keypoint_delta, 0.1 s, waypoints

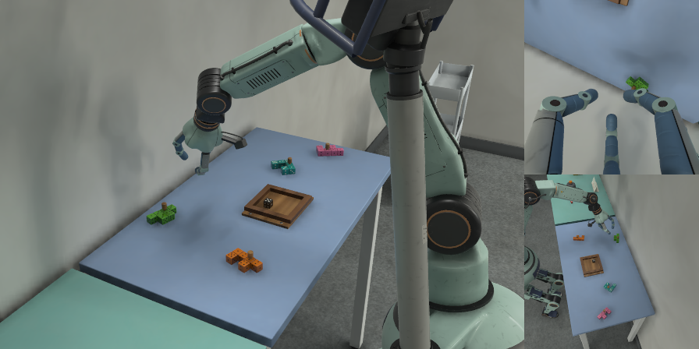R -158 636 1212, -24 86 44, -67 18 -72, 42, tips 0 -31 147, 24 14 147, -24 14 147. Base. Camera 1608, 0 49 87, 100 0 0

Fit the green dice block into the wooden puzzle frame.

R483525504485521457489490504t500506499i495497498m505497498 B500501500
